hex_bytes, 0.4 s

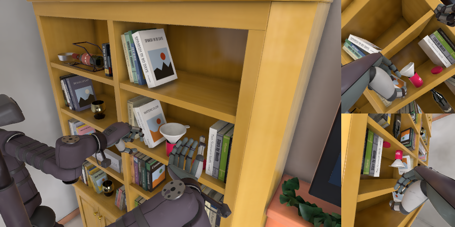R 81 362 559, 31 -54 78, -40 67 62, 32, tips 15 18 140, 21 66 141, 4 65 140, -13 66 136, -27 69 121. L -118 460 696, 44 73 53, -49 69 -54, 15, tips 15 -20 139, 15 -64 140, 7 -35 80, -9 -32 70, -22 -32 62. Camera 1934, 0 43 90, 100 -1 0

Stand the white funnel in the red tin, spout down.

done
